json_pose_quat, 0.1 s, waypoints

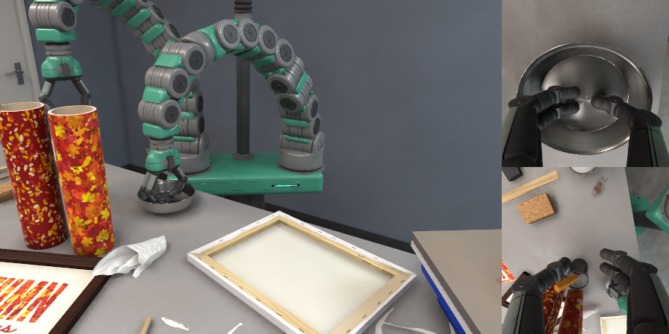R 369 -490 230, 0 0 -100, -58 82 0, 43, tips 0 -30 146, 12 29 147, -12 29 147. L 471 -235 15, 0 0 -100, -63 78 0, 14, tips 0 16 129, 12 -15 131, -12 -15 131. Camera 1424 -84 477, -93 7 -36, 8 100 1
{"right": {"position": [0.369, -0.490, 0.230], "rotation": [0.001, 0.302, -0.953, 0.002], "gripper": 0.043, "thumb": [0.000, -0.030, 0.146], "index": [0.012, 0.029, 0.147], "middle": [-0.012, 0.029, 0.147]}, "left": {"position": [0.471, -0.235, 0.015], "rotation": [0.000, 0.332, -0.943, 0.002], "gripper": 0.014, "thumb": [0.000, 0.016, 0.129], "index": [0.012, -0.015, 0.131], "middle": [-0.012, -0.015, 0.131]}}

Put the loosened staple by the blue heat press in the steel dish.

{"right": {"position": [0.369, -0.490, 0.231], "rotation": [0.005, 0.304, -0.953, 0.004], "thumb": [0.000, -0.031, 0.146]}, "left": {"position": [0.471, -0.235, 0.035], "thumb": [0.000, 0.017, 0.130], "index": [0.012, -0.016, 0.131]}}
